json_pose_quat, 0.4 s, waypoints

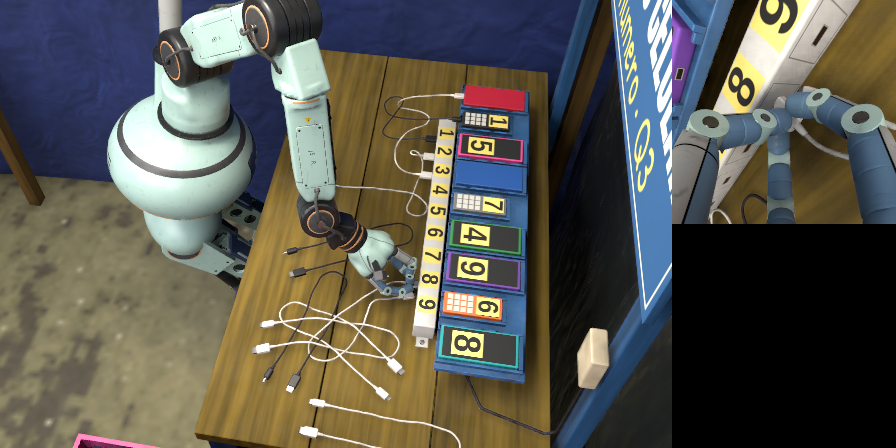R 330 -448 30, 67 -24 -70, -67 22 -71, 3, tips 0 -2 139, 13 2 145, -13 2 145. Base. Camera 81 -1226 1232, 8 61 -78, 99 -15 -1
{"arm": {"position": [0.330, -0.448, 0.030], "rotation": [0.222, -0.537, 0.750, -0.316], "gripper": 0.003, "thumb": [0.000, -0.002, 0.139], "index": [0.013, 0.002, 0.145], "middle": [-0.013, 0.002, 0.145]}, "base": [0.000, 0.000, 0.000]}

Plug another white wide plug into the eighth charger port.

{"arm": {"position": [0.328, -0.446, 0.032], "rotation": [0.224, -0.538, 0.749, -0.316], "gripper": 0.006, "thumb": [0.000, -0.004, 0.140], "index": [0.014, 0.003, 0.145], "middle": [-0.015, 0.003, 0.144]}}
